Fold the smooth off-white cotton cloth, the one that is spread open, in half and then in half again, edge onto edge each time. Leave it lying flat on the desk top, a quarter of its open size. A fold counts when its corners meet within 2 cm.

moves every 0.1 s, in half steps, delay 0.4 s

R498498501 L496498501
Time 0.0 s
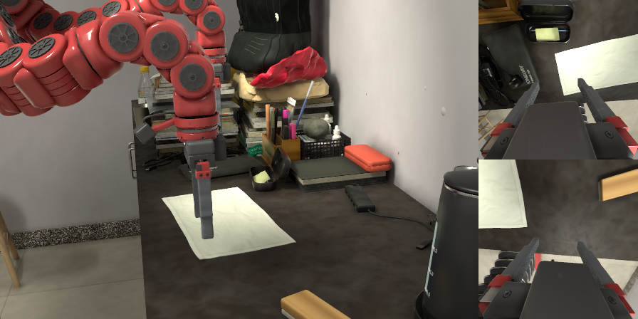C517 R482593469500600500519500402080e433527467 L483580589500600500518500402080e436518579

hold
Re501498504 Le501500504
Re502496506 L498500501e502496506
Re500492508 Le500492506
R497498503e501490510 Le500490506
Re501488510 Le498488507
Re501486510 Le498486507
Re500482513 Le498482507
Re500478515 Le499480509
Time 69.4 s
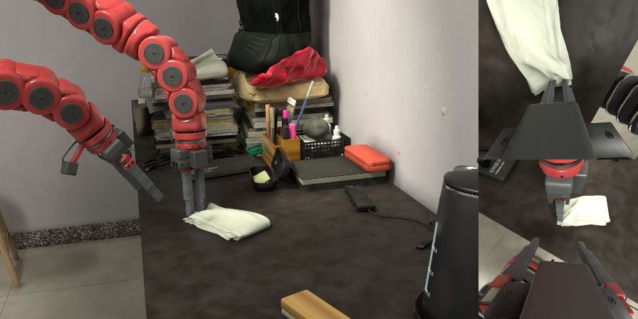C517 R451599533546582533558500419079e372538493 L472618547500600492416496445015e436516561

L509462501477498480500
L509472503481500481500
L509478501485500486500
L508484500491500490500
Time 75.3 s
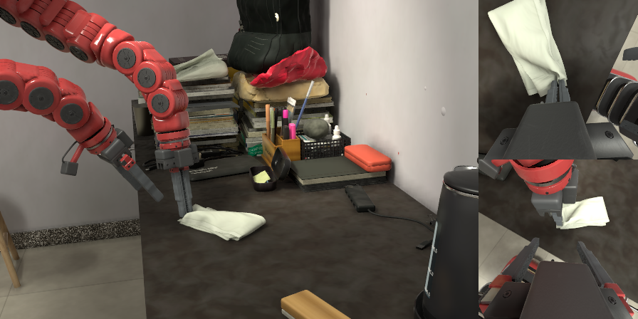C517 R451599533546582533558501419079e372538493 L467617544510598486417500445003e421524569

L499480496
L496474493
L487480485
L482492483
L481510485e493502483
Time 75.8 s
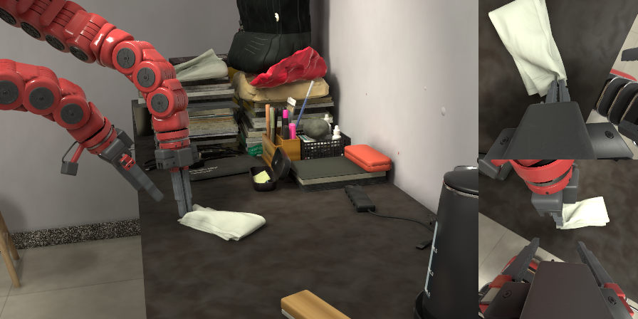C517 R451599533546582533558501419079e372538493 L467617544510598486417500445003e421524569

L485520492e493504479
L489522499e496506480
L494516502
hold
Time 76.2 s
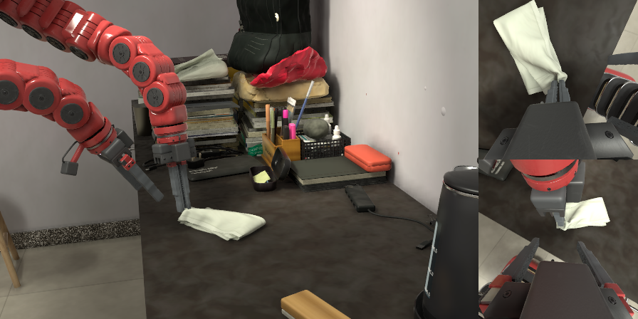C517 R451599533546582533558501419079e372538493 L466614541510598486417500445003e420523571

hold
hold
hold
hold
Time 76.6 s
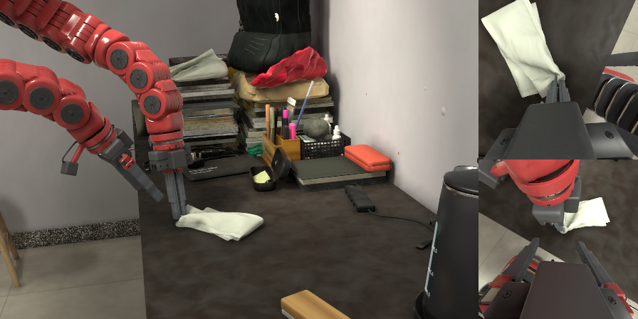C517 R451600533546582533558501419079e372538493 L464618541510599486417500445003e419524568

R498498501500500500486 L497498499500500500510
R496498499500500500471 L496498499500500500511
L495498497
R496498499498500501460 L495498497
R497498499500500500460 L496496499
R496498499500500500460 L496494501
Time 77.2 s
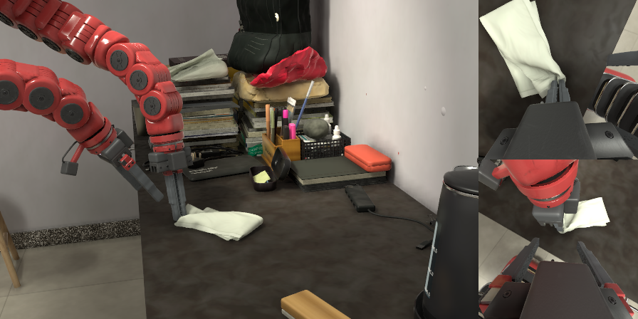C517 R451599533546582533558501419079e372538493 L464618541510599486417500445003e419524568

R496502499501498497500 L499490503
R496508499503496497460 L499484503
R498520501505494494463 L502474506
R501530502508490491461 L505466509497500499506
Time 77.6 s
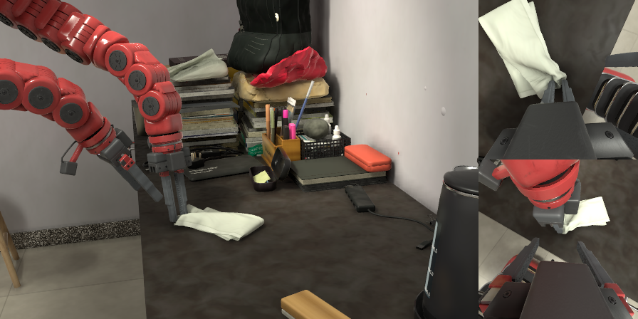C517 R450599533546582533558500419079e372538493 L464618540510599486417500445014e418525568

R504538505509488489500 L514462512492500494500
R511536507508488487500 L521464519487500492522
R521534512510488486500 L529476526484500490500
R528530516510488484500 L535482533482500489518
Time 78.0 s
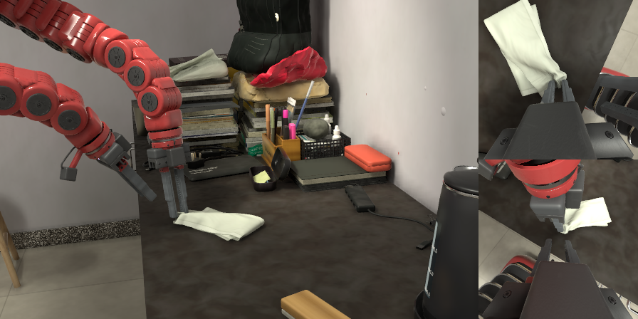C517 R450602533547581536560501420019e372538491 L464615541510599486417500445014e418524570

R532528515507490489500 L538492534482500489500
R532520515504494492500 L535496531484500488500
R525512513 L526498523487500492500
R516506510 L517498516490500495500
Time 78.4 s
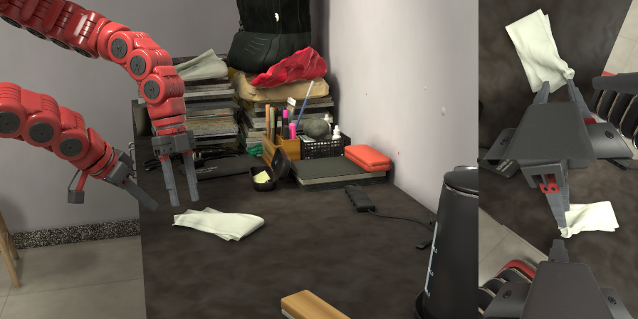C517 R452608534549575544566501425000e375540485 L467610543514597480417501445036e419523580

R506502505 L507498508
hold
L499498503499500498500
R498498501
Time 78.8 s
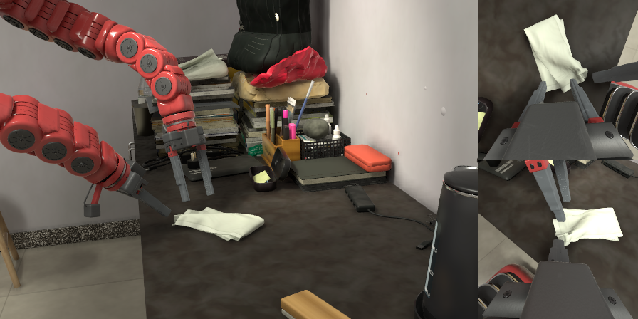C517 R458612536551571549569500428000e383541482 L474609549520593470417500445049e419524587

hold
hold
L495498497500498500500
R495498497 L492498494503494501493
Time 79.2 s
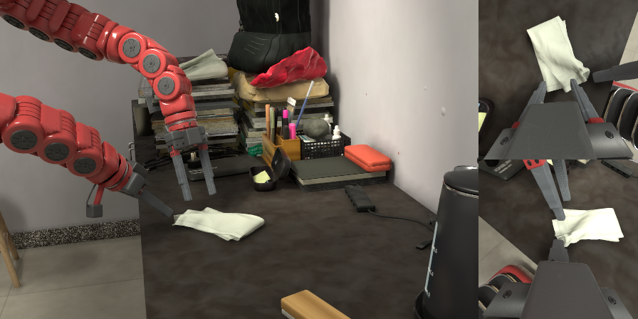C517 R459613537551571549569500428000e384542483 L475609549521593469417500445049e419525588

R492500494 L486496490503488503500
R489502491 L481496485506482505484
R486502488 L471496480507474508500
R481502487 L465496475509468510492
R479504486 L463498474509464510500
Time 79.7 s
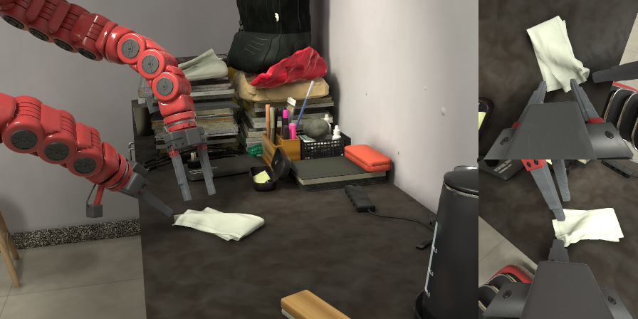C517 R459613537551571549569500428000e384542483 L475609549521593469417500444049e419525589

R481504485 L466500473509462510496
R486502488 L469504476509466508500
R491500492 L474506479507472508500
R495498497 L481510485506476506500
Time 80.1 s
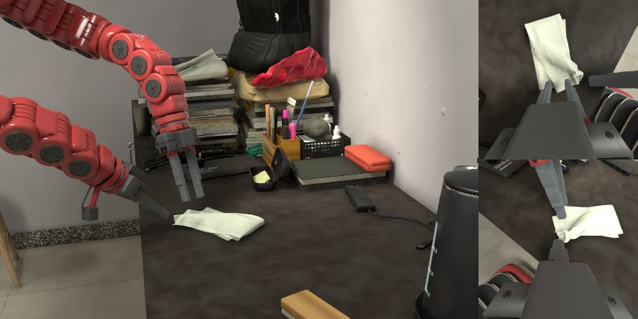C517 R457613535551571549569500428000e383541481 L471609546521595476426499433025e417524587

L484514488506480506500
L487522492504486505500
R498498501 L490526495503490503500
L493526498
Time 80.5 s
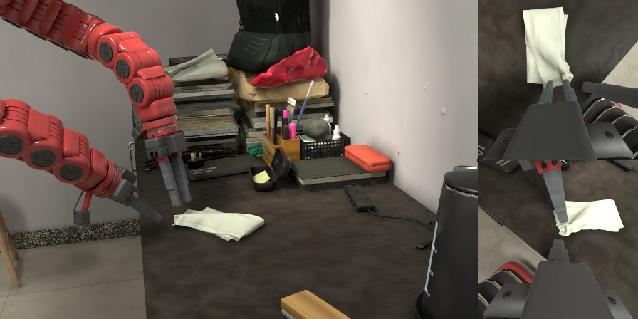C517 R454614533551571549569500428000e381540479 L465610542520597485441500419021e416524581

L494520500
L496510501
L499504503
hold
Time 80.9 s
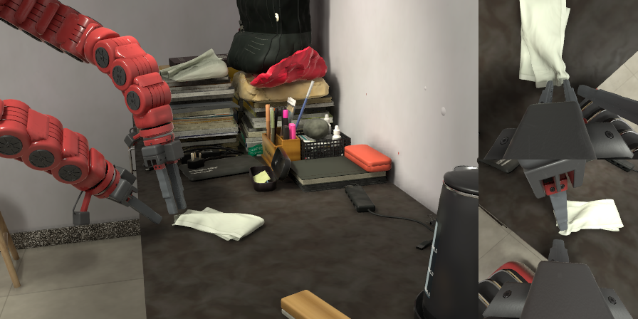C517 R454614532551571549569500428000e381540478 L463613540518598489450500414021e415525575

hold
hold
L500496500500500500492
hold
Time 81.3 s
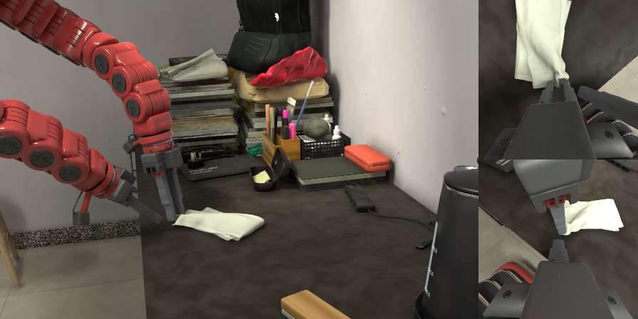C517 R454614532551571549569500428000e381540478 L463616540518598490451500413021e415526573

hold
hold
L499498503499500498487
hold
hold
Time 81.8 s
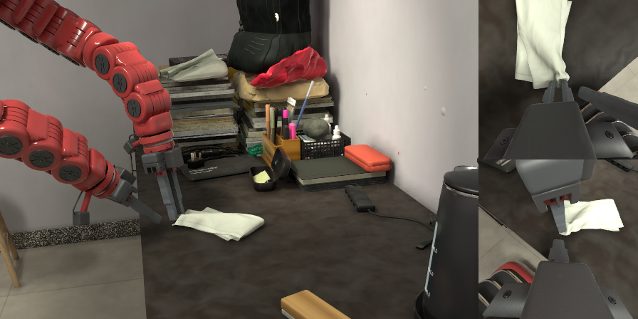C517 R454614532551571549569500428000e381540478 L463616540518598490451500413013e415526572

hold
hold
L501498502
hold
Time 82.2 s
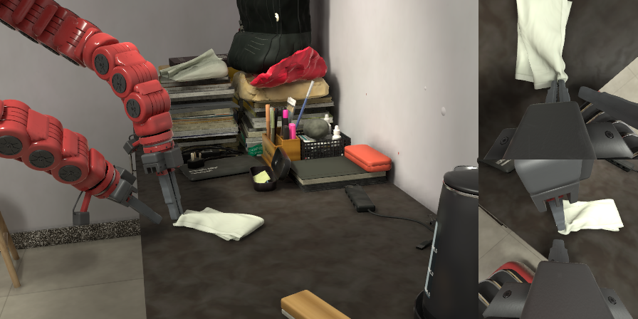C517 R454614532551571549569500428000e381540478 L463616540518598490451500413003e415526573

hold
hold
R498496501 L498494501500502500500
R498494501 L498492501500504500500
R501490502 L503486503497508497500
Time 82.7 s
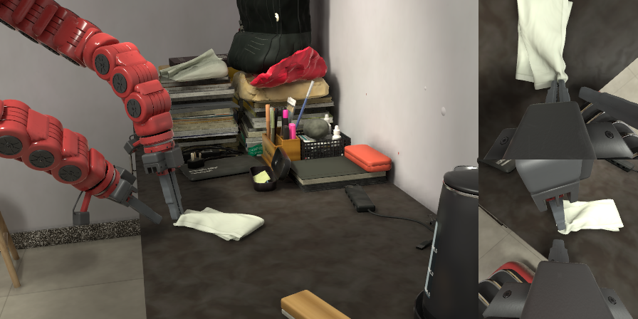C517 R454614532551571549569500428000e381540478 L463617540518598490451500413003e415526573

R501488504 L506480506496514495500
R504488507 L510478513493518492500
R507490510 L514480517493522492500
R508492512 L517486520493522492500
R507494510 L518490517493518492500
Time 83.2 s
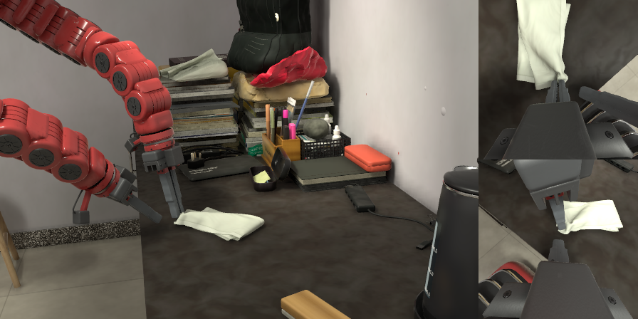C517 R454613532551571549569500428000e381540478 L464615540519598489448500415003e415526574

R504496507 L514492512494514494500
R503496503 L507494508
L501496504499506498500
L499498503
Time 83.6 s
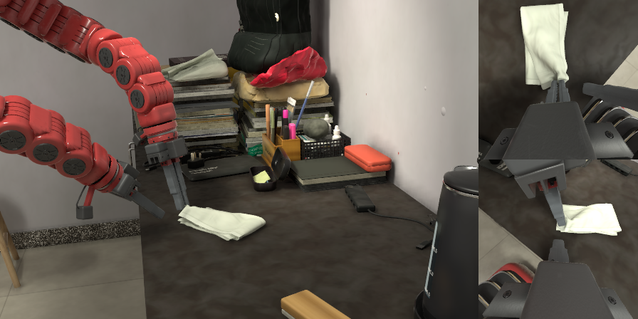C517 R455612534551571549569500428000e381540480 L467612543522596483438500422003e415526581

hold
hold
R499498503500500500540
hold
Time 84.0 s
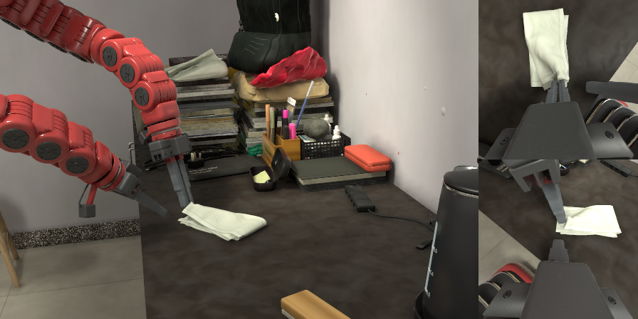C517 R456612535551571549569500428000e382540481 L468612544523595480434500425003e415526584

hold
hold
hold
hold
hold
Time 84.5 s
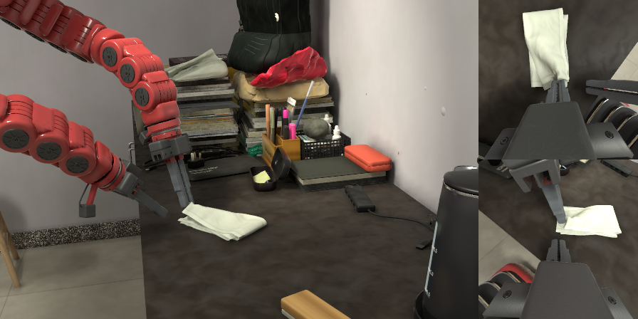C517 R456612535551571549569500428010e382541481 L468612544523595480434500425003e415526584

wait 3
L496504499
L493510498498502501500
L488516495498504501500
L488520495
L488520495499504498500
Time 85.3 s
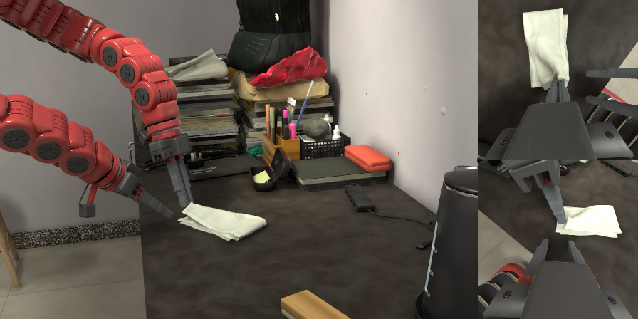C517 R456612535551571549569500428040e382541481 L468612544523595480434500425003e415526584

L491516497499504498517
L493508498
hold
hold
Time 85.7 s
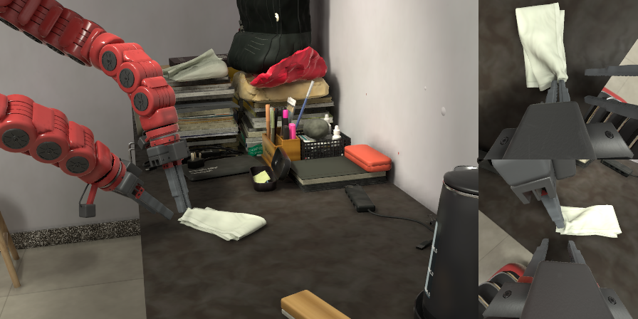C517 R456612535551571549569500428040e382541481 L467615543522595479432499426003e415527583

L498498501500500500506
hold
hold
hold
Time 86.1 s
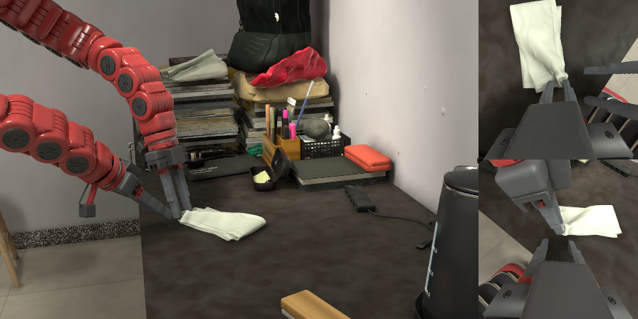C517 R456612535551571549569500428040e382541481 L466617543522595478431500427020e414529583

Le503492497
L497492499
L497486499
L499478503
L500474506
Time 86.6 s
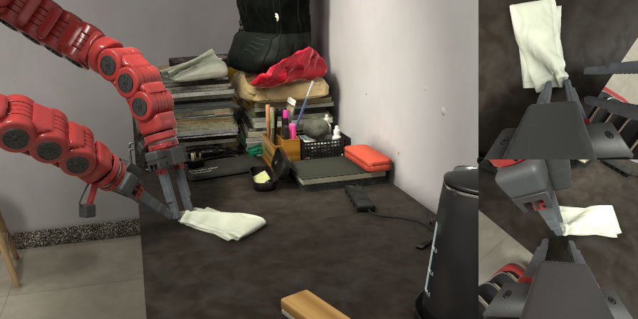C517 R456612535551571549569500428040e382541481 L466617543522595478431499427026e414529583

L507472510
L516476512
L527482513
L531490513
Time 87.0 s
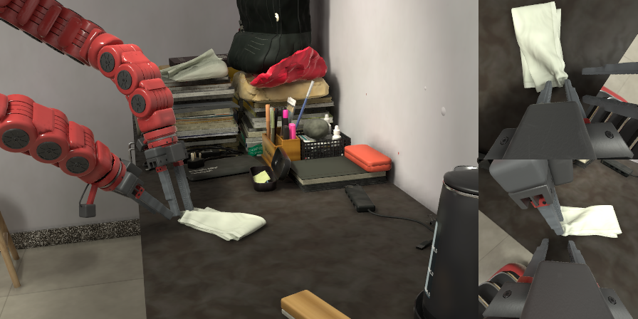C517 R456612535551571549569500428040e382540481 L466615543522595478431500427026e414527583

L524494509
hold
hold
hold
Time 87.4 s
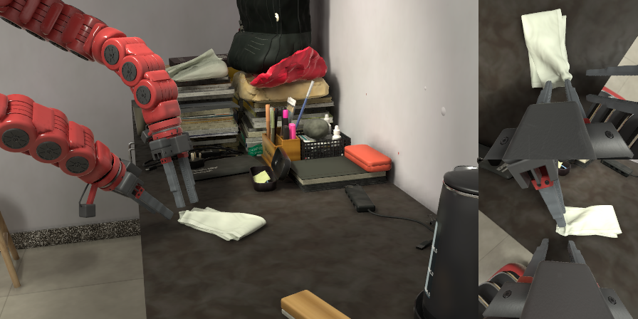C517 R456612535551571549569500428040e382540481 L469611545522595478431499427026e416525585

hold
hold
R498498501500500500460 L498498501500500500474
hold
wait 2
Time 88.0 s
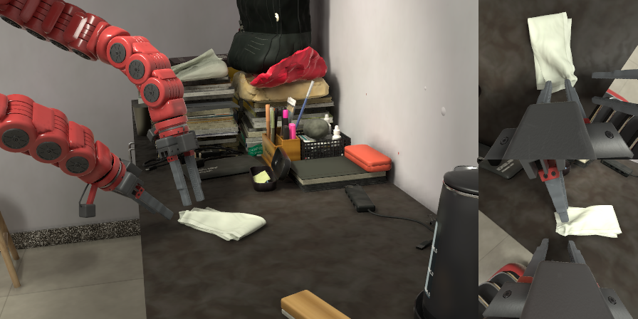C517 R456612535551571549569500428040e382540481 L472611545522595478431499427026e417524583

hold
hold
hold
hold
hold
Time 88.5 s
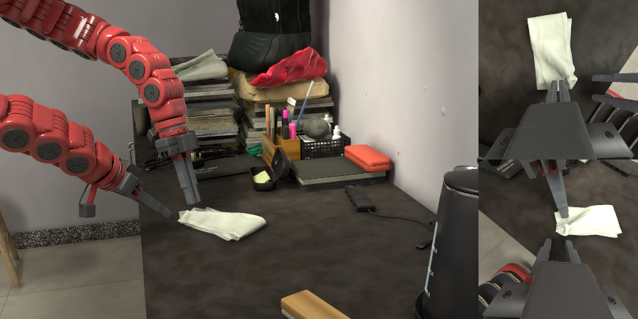C517 R456612535551571549569500428022e382540481 L472611545522595478431499427000e417524583

hold
R503500501 L499498503
R507502502 L501498504500502500500
R514506506 L502500508
R519508509 L504504507500504500500
R521510512499500498500 L502508508
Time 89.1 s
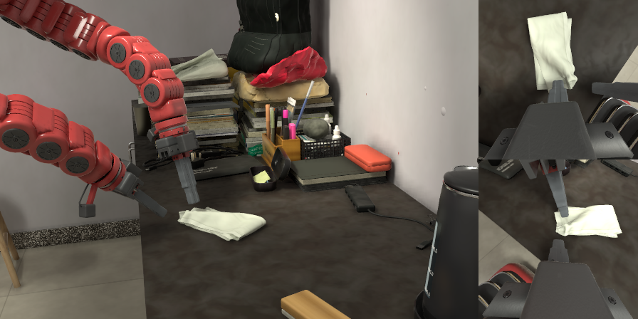C517 R456612535551571549569500428000e382540481 L472611545522595478431499427000e417524583

R519510513 L499510504502504499500
R519510513 L499508503
R519510515 L498506501
R520508517500502500500 L498504501499502498500
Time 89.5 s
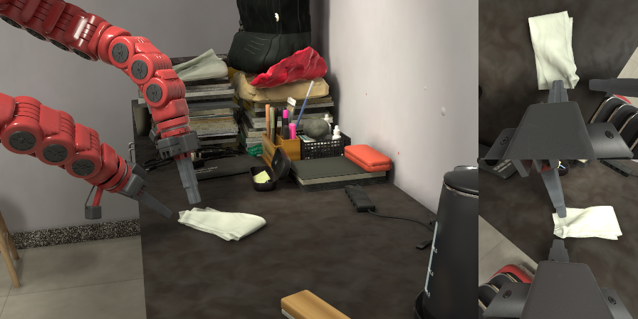C517 R459613536551571549569500428000e384541482 L473611546522595478430499429000e418525583

R521506521
R519504519
R514502519 L499496498
R510502513
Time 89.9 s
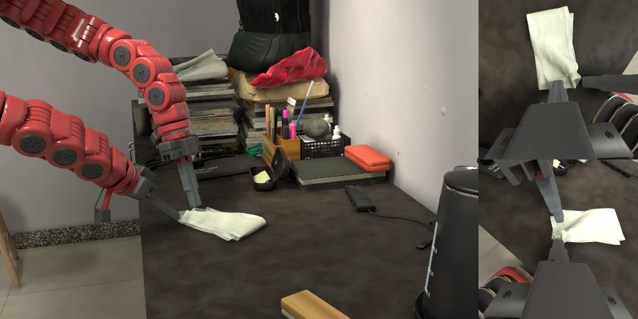C517 R463615538551571549569500428000e388543484 L473613547521595479429500429000e418525582

hold
hold
hold
hold
